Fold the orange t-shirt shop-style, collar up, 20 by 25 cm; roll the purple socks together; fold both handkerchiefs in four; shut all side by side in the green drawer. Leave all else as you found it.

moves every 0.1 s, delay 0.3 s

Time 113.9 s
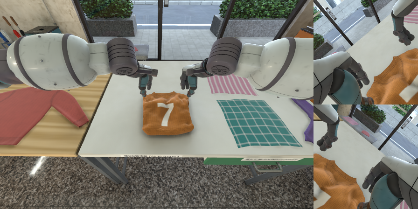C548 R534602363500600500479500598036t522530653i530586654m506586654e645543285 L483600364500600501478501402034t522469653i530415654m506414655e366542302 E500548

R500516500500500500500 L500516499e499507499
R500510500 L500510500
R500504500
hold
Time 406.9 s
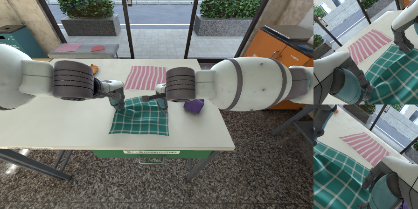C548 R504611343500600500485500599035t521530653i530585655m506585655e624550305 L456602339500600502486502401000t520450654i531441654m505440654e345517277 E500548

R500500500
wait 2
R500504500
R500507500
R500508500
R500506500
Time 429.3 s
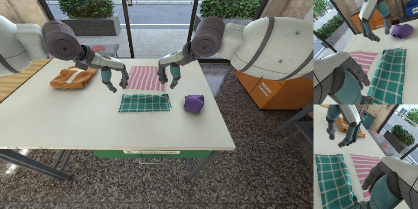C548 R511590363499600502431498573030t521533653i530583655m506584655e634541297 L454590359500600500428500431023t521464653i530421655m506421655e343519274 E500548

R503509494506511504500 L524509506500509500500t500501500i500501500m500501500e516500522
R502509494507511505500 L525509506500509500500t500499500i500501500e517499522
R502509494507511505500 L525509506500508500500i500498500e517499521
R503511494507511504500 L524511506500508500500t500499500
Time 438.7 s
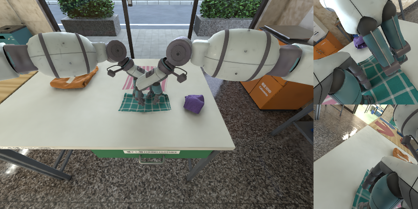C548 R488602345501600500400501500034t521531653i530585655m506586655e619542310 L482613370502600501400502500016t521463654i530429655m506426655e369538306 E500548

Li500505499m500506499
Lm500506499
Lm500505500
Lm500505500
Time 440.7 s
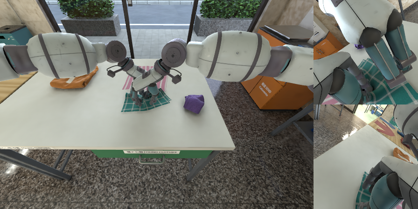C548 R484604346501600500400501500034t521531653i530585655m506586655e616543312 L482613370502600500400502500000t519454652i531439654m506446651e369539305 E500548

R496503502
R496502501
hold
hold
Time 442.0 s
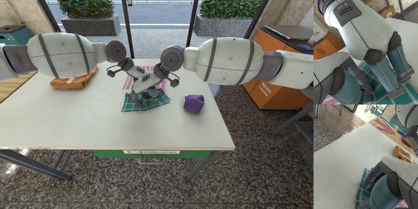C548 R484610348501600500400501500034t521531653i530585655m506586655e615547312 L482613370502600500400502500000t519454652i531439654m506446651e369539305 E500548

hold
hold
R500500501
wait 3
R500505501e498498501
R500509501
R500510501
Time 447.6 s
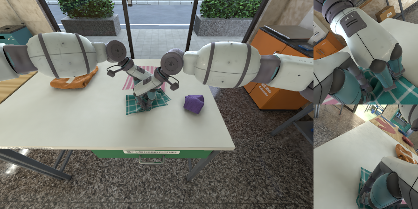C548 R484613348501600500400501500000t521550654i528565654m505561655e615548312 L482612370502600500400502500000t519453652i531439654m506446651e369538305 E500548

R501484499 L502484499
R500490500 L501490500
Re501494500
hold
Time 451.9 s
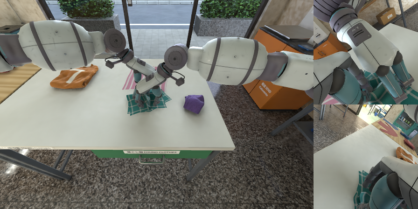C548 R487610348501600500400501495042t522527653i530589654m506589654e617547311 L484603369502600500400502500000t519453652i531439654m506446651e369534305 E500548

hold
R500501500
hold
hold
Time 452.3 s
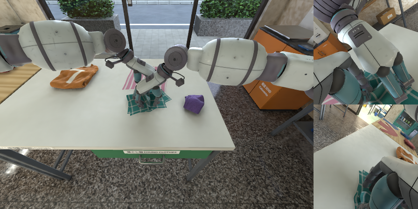C548 R487610348501600500400501495042t522527653i530589654m506589654e617547311 L484603369502600500400502500000t519453652i531439654m506446651e369534305 E500548

hold
R500500501500499500500 L500500500498500500500
R500500502 L500500501496500500500
R500501503500498500500 L500501502494500500500
R499501503 L500502502492500500500
R499500503500498500500 L500502502491500501500
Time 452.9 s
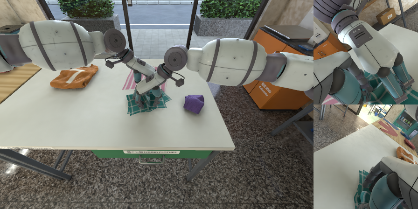C548 R488610348501600500400501495042t522527653i530589654m506589654e617547311 L484603369502600499400502500000t519453652i531439654m506446651e369534305 E500548

R499500504500498500500 L501501502492500500500e509502507
R500501504500498500500 L501501502492500500500
R500501504 L499502502492500500500
R500500504500498500500e496498502 L500501502491500500500
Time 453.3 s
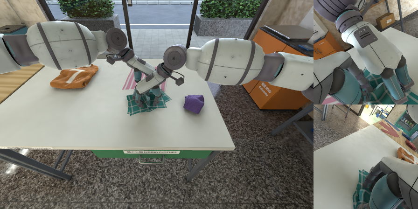C548 R487611350501600500400501492042t522527653i530589654m506589654e616548311 L484603369502599488400502500000t519453652i531439654m506446651e373536308 E500548

R500501503e496498502 L500501502492500500500
R500501503500499500500e498499501 L500501501494500500500
R500501502500499500500 L500502500495500501500
hold
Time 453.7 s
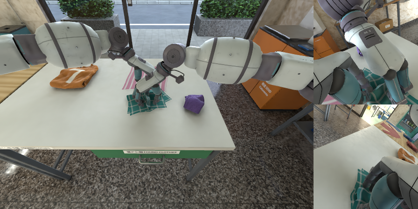C548 R487611351501600500401501489042t522527653i530589654m506589654e614548312 L484603370502597476400502500000t519453652i531439654m506446651e376537311 E500548

hold
hold
R500502500
R500505500
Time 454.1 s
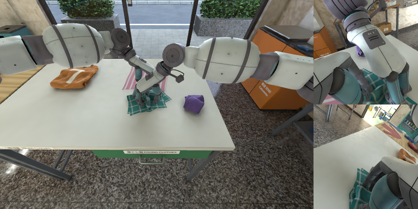C548 R487611352501600500401501488042t522527653i530589654m506589654e614548312 L484604370502595469400502500000t519453652i531439654m506446651e379538312 E500548

R500507500
R500507500
R500506500
R500505500
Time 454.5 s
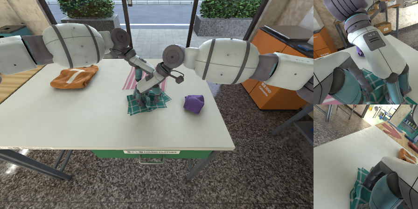C548 R487612352501600500401501488042t522527653i530589654m506589654e614549312 L484604370501595469400501500000t519453652i531439654m506446651e379538312 E500548

R500503500
R500502500
hold
hold
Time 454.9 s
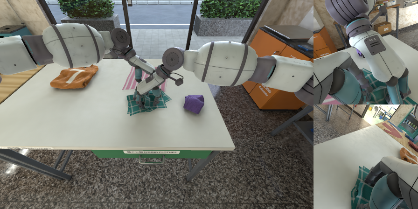C548 R487615352501600500401501488042t522527653i530589654m506589654e614550312 L484604370501595469400501500000t519453652i531439654m506446651e379538312 E500548

R500500500
R500499500
R500496500
R501494500
R504496501500499500500
R505500502500498500500
R504504502
R502505501
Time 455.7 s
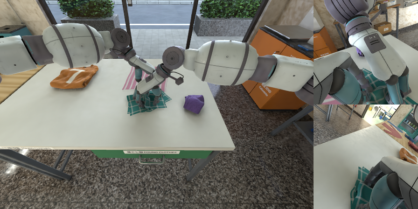C548 R487613352501600500401501488042t521527653i530589654m506589654e614550312 L484604370502595469400501500000t519453652i531439654m506446651e379538312 E500548

R501505500
R500504500
hold
hold
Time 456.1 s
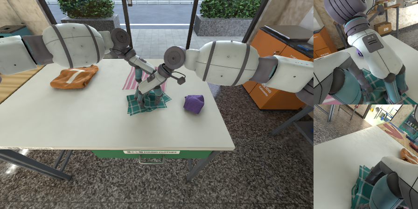C548 R489614353501600500401501486042t521527653i530589654m506589654e614551312 L484604370501595469400501500000t519453652i531439654m506446651e379538312 E500548

Rm500501501
Rt500502500i500499500m500499501
Rt500505500i500496500m500496500
Rm500496500
Rt500504500i500496500m500496500
Rt500504500i500496500m500496500
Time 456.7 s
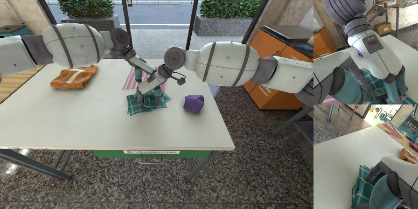C548 R489614353500600500401500486041t522527653i530589654m506589654e615551312 L484604370502595469400501500000t519453652i531439654m506446651e379538312 E500548

Rt500504500i500496500m500496500
Rt500504500i500496500m500496500
Rt500504500i500496500m500496501
Rt500504500i500496500m500496501
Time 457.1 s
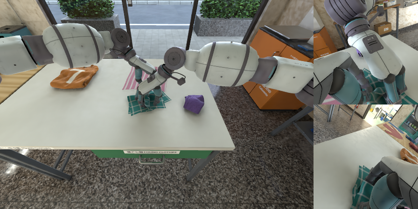C548 R489614353500600500401500486032t522532653i530584654m506584654e615551312 L484604370502595469400501500000t519453652i531439654m506446651e379538312 E500548

Rt500504500i500496500m500496500
Rt500504500i500496500m500495500
Rt500504500i500496500m500495500
Rt500505500i500496500
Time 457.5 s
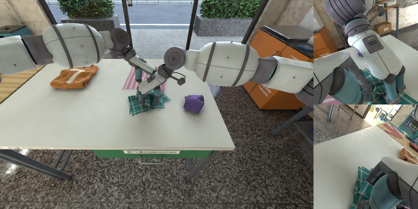C548 R489614353500600500401500486022t522536653i530579654m506578654e615551312 L484604370502595469400501500000t519453652i531439654m506446651e379538312 E500548

Rt500505500i500496500m500496500
Rt500505500i500496500m500496500
Rt500506499i500495500m500496500
Rt500506499i500495500m500496500
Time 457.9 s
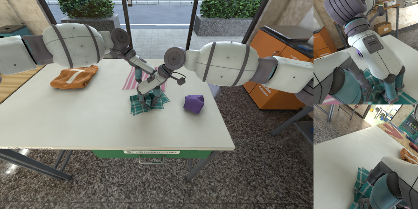C548 R489614353500600500401500486013t522540653i530575654m506573654e614551312 L484604370502595469400501500000t519453652i531439654m506446651e379538312 E500548

Rt500505500i500495500m500496501
Rt500504500i500495500m500496500
Rt500505500i500495500m500495500
Rt500502499i500494499m500495500
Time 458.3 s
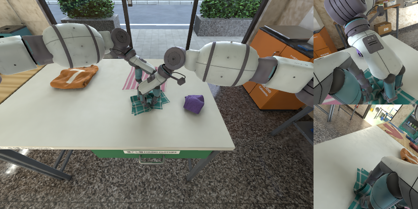C548 R489614353500600500401500486003t521546653i530569655m506568654e614551312 L484604370502595469400501500000t519453652i531439654m506446651e379538312 E500548

Rt500504499i500497499m500497500
Rt502518494i499489496m501495497
Rt503531488i499482492m501492495 L500500501
Rt504538484i499477489m501489494
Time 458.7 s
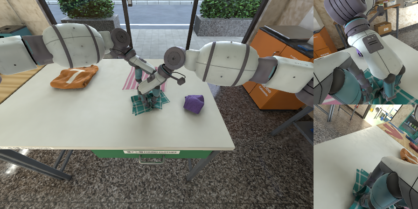C548 R489614353500600500401500486000t521545654i530566655m505565655e614551312 L484604370502595469400501500000t519453652i531439654m506446651e379538313 E500548

Rm501489494
hold
hold
hold
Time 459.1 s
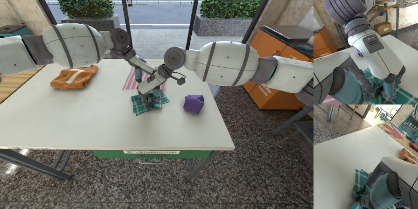C548 R489614353500600500401501486000t521546654i529565655m505565654e614551312 L484604370502595469400501499000t519453652i531439654m506446651e379538313 E500548

R500501499
R500497499e502493500 L500499500501500500500
R500493498500501500500e500492501 L501497499502499500500
R500489497 L501496499
R499488496500501500500 L501496498501499500500
R499487497 L501497498502499500500
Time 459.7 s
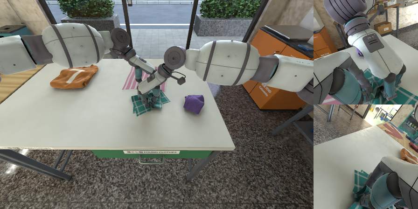C548 R489613353501600500401501486000t521546654i529565655m506565655e615550312 L484604370502595470400501499000t519453652i531439654m506446651e379538312 E500548

R499488498500501500500 L501498499
R499487498 L501498500502499499500
R499487498499501500500 L501497499502499499500
R499488497 L500497498502499500500
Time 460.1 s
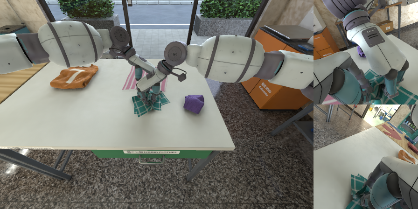C548 R488608351501600501401501488000t521547654i529565655m506565655e615547312 L484602369502596473400501498000t519453652i531439654m506446651e377537311 E500548

R500491497500501500500 L500498499
R500494498 L500498500501500500500
R500497500
hold
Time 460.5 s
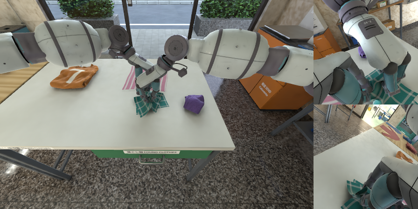C548 R488603350501600500401501489000t521547654i529565655m506565655e616545312 L485601369503597475400502496000t519453652i531439654m506445651e376536310 E500548

L500501500
hold
R500499500e501494500 L500499500
R500495499e501492500 L500495500501500500500
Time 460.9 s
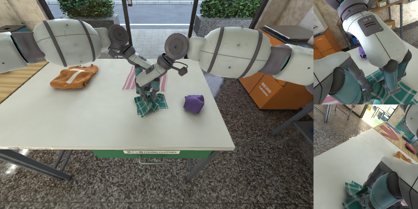C548 R488602350501600500401501490000t521547654i529565655m506565655e616544311 L485601369503597476400502497000t519453652i531439654m506445651e376536310 E500548

R500489498500501500500e500495500 L500490499
R499484497500502500500e501494499 L501485498502500500500e498488499
R499481497500502500500e502490499 L501482497503500500500
R499479497500502500500e502488499 L501479497503501500500
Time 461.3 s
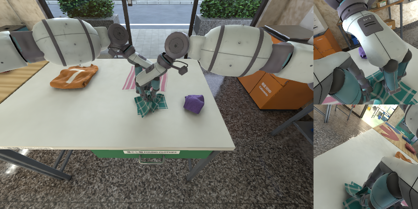C548 R488600350501600500401501490000t521547654i529565655m506565655e616542311 L485599369503597477400502496000t519453652i531439654m506445651e375535310 E500548

R499479497500502500500e502489499 L500479498503501500500
R498479495500502501500e502489499 L500480496502501500500
R497480493500502501500 L499480494502501501500
R496481489500502500500 L498481490502501501500
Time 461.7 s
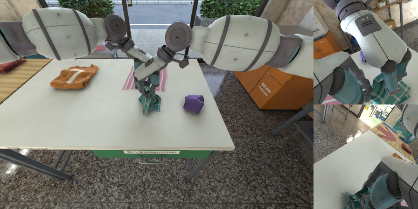C548 R488592349501600500400501493000t521547654i529565655m506565655e617539311 L485591368503598481400502497000t519453652i531439654m506445651e374531309 E500548

R495484486500502500500 L497483486502501501500
R494486484500502500500 L495486484502501501500
R493488483500502500500 L495488483502501501500e489491490
R492492482500502501500 L494491482501501501500e488490489
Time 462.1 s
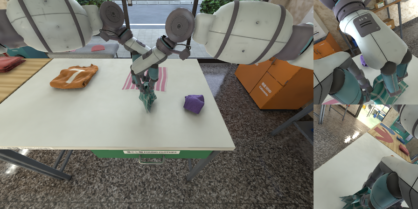C548 R486584345500600500400500496000t521547654i529565655m506565655e617534311 L485583365501599484400501499000t519453652i531439654m506445651e372526307 E500548

R492495480 L493495481501501502500
R492498480499501502500e501497499 L492499481
R491499480499500503500e500496499 L492499481500500502500
R491501480500500503500e501499499 L492501480499501502500
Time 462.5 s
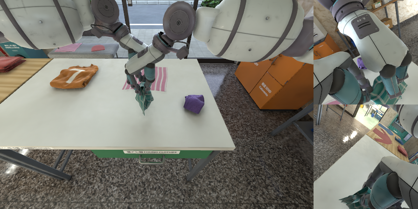C548 R483579338499600500400499499000t521547654i529565655m506565655e618531310 L482578357500599486400500500000t519453652i531439654m506445651e367522303 E500548

R492501480500501502500 L492502480499501502500
R492501482500501502500 L492502482500500502500
R492500484500500502500 L493500485500500502500
R494500487500500502500 L495500487499500502500
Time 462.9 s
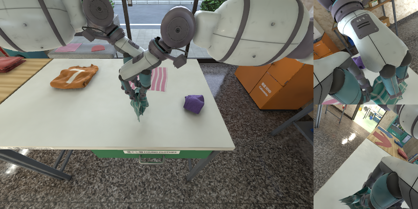C548 R479579329496600500400496499000t521547654i529565655m506565655e618530310 L479578348497599487400497501000t519453652i531439654m506445651e363520298 E500548

R496500490 L496501490
R498501495 L498501495500500501500
L499500499
R500500500
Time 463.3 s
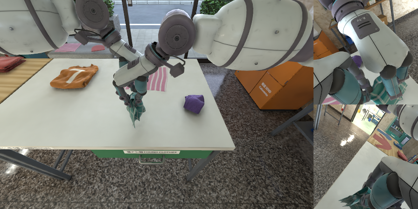C548 R476579323493600500400493500000t521547654i529565655m506565655e618530310 L476578342494599486400494501000t519453652i531439654m506445651e359520294 E500548

hold
hold
hold
hold
